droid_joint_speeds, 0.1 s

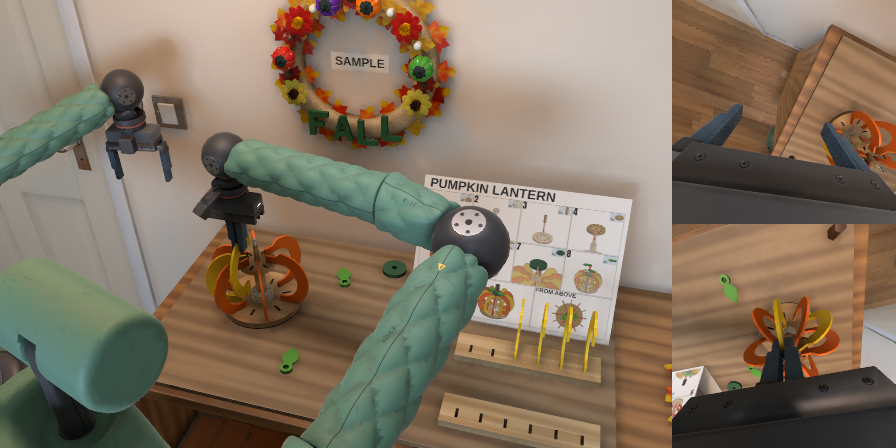R joints 108 6 -88 100 108 -91 -102, 591 243 221, 0 0 -100, -28 96 0, 4. L joints 118 78 -96 106 101 -109 54, 639 574 265, 0 0 -100, 42 -91 0, 110. Torso joints 516. Camera -173 -580 1022, 66 49 -57, 57 -82 -5

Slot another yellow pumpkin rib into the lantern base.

[-0.10, 0.00, -0.18, 0.10, -0.14, 0.19, 0.04, 1.00, 0.00, 0.01, 0.00, 0.01, 0.00, 0.01, 0.00, 0.00, 0.007]
